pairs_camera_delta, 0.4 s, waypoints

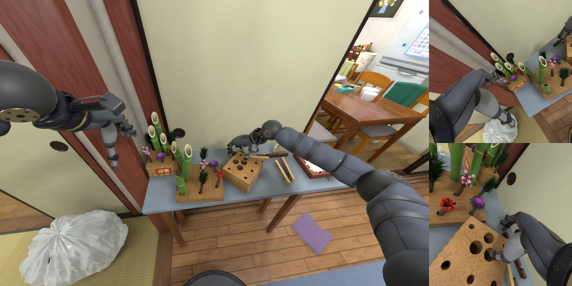R 110 62 681, -1 74 67, -79 -42 44, 55, tips 15 12 124, 23 82 125, 6 81 125, -10 40 66, -22 39 60. L -245 10 389, -2 74 67, 5 67 -74, 96, tips 15 12 123, 21 -106 124, 4 -106 125, -13 -107 122, -28 -104 102. Camera 603, 1 -74 -67

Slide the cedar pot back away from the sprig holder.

R: position x=+0 y=+18 z=+16 rotation rx=+0.0 ry=+0.1 rz=+0.0 grip=+1 thumb thumb_x=+0 thumb_y=+0 thumb_z=+0 index index_x=+0 index_y=+0 index_z=+0 middle middle_x=+0 middle_y=+0 middle_z=+0 ring ring_x=+0 ring_y=+0 ring_z=+0 little little_x=+0 little_y=+0 little_z=+0 | L: position x=+0 y=+0 z=+0
